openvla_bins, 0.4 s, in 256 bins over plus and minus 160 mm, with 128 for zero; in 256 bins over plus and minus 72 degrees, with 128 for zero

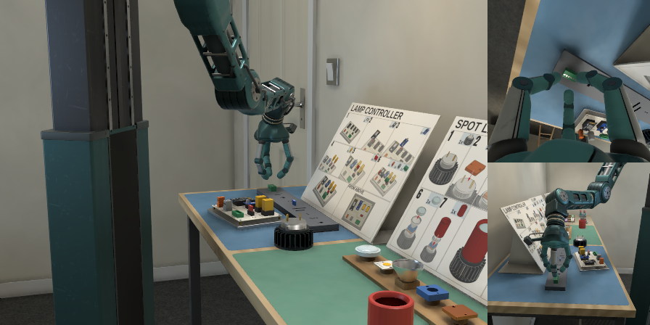R 80 30 1661, 1 99 17, 27 16 -95, 30, tips 0 -23 152, 20 11 152, -20 12 152. Base. Camera 378, -1 -99 -17

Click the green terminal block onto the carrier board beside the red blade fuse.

127 137 129 128 128 128 51 128 128 128 128 128 128 128 128 128 128 128 128
